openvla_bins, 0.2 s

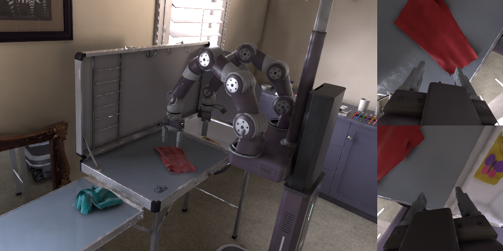R 85 30 1782, -10 92 38, 9 -37 93, 70. L -81 77 1592, -10 92 37, 85 27 -45, 70. Base. Camera 1580, 11 -92 -37

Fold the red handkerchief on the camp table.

115 136 108 130 111 121 184 118 128 129 125 153 137 184 128 128 128
